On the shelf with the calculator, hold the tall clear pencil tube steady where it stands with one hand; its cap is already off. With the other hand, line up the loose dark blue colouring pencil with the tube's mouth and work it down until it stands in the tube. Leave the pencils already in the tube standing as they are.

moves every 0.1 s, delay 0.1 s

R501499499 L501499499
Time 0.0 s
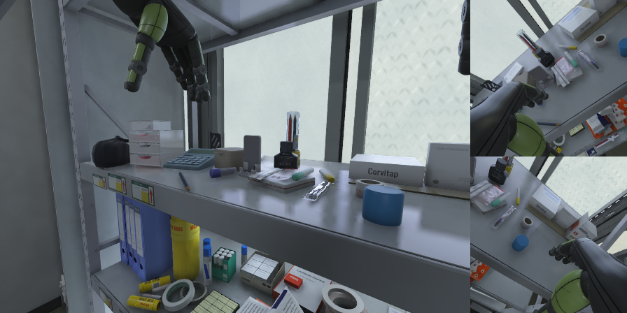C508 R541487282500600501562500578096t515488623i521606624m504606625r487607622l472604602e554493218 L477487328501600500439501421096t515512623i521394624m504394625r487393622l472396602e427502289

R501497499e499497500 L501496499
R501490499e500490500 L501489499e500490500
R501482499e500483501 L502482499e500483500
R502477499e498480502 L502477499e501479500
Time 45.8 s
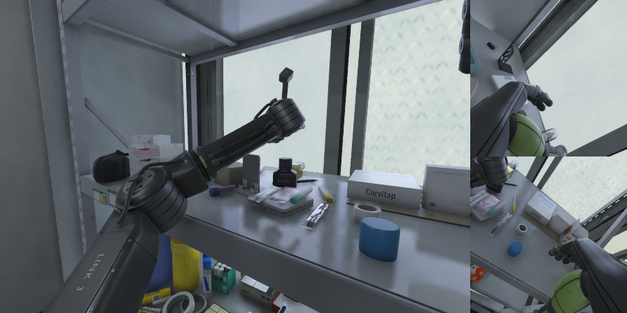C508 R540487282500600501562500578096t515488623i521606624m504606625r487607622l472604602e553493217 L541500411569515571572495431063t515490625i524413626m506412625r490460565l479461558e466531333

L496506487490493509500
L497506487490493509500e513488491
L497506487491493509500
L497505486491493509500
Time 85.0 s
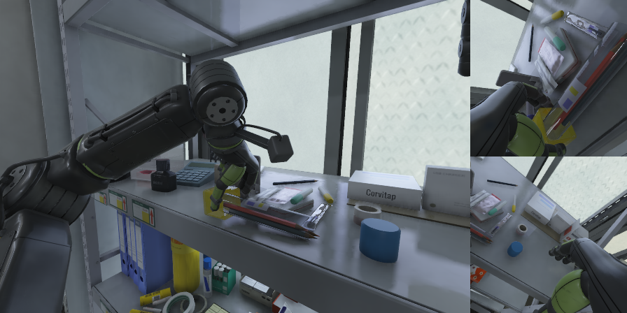C508 R541487282500600501562500578096t515488623i521606624m504606625r487607622l472604602e554493217 L496536350466591526439500421049t515488624i523424625m507424625r490459557l478460552e430526324

L500496499498500496500
L500496498497500497500
L500496498497500497500
L500496499498500496500
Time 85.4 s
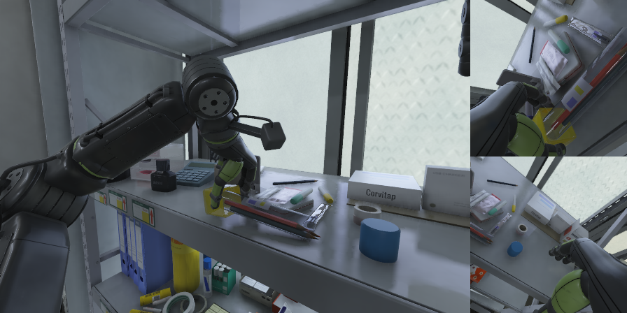C508 R541487282500600501562500578096t515488623i521606624m504606625r487607622l472604602e554493217 L496535350472593522438500421049t515488624i524424625m507424625r490457556l478459551e429527324

L499497499498500496500
L499497498497500497500
L500496498497500497500
L500496499497500496500
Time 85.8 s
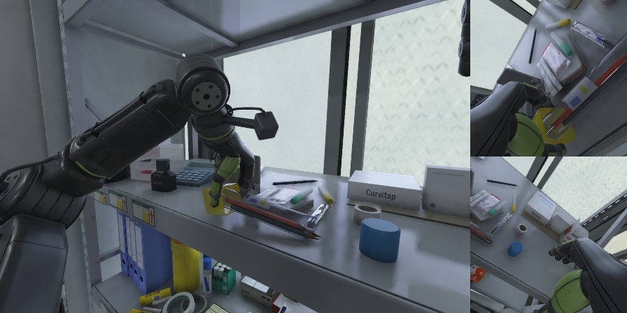C508 R541487282500600501562500578096t515488623i521606624m504606625r487607622l472604602e554493217 L496534350477596518438500421049t515488624i524424625m507424625r490457556l478459551e428528324

L500496499497500496500
L500496498498500496500
L500496498498499496500
L499496499497499497500
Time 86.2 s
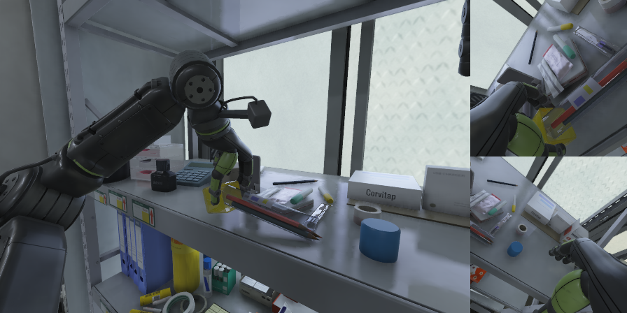C508 R541487282500600501562500578096t515488623i521606624m504606625r487607622l472604602e554493217 L496533350483598514438500421049t515488624i524424625m507424625r490457556l478459551e427529324

L500497499497500497500
L500497498497500497500
L500496498497500496500
L499496499498500496500
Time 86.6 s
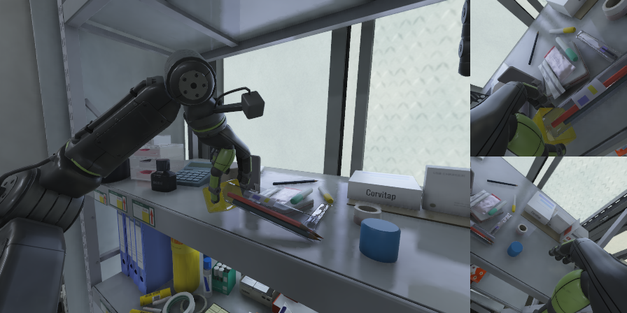C508 R541487282500600501562500578096t515488623i521606624m504606625r487607622l472604602e554493217 L496532350488599509439500421049t515488624i524424625m507424625r490457556l478459551e427530325

L499496499497500495500t502481497i499508499m499510498l500499500
L500495498495500493500
L500494499493500491500
L500492500491500488500e493506499
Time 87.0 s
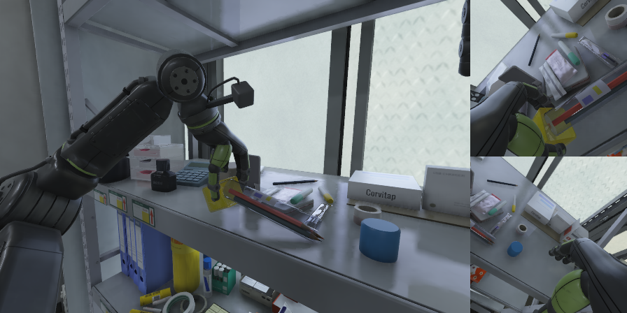C508 R541487282500600501562500578096t515488623i521606624m504606625r487607622l472604602e554493217 L496531350496600504439500421049t516488624i524424625m506424625r490457556l478458551e425531325

L499491500489500486500e491507499
L499491499489500486500
L500492499489500486500
L500492500489500486500
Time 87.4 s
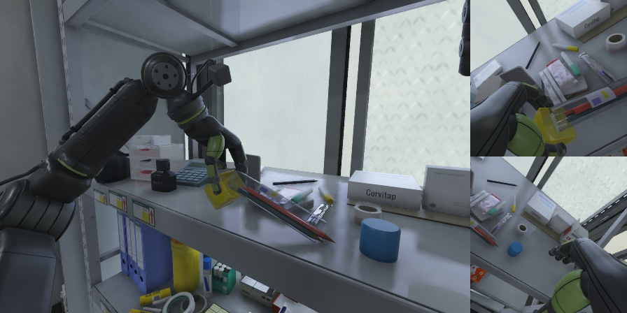C508 R541487282500600501562500578096t515488623i521606624m504606625r487607622l472604602e554493217 L497528350516598488439500421049t516488624i524424625m506424625r490457556l478458551e422535325

L500492500489500485500
L500492499489500485500
L499494499489500486500
L499495499489500486500t500481498
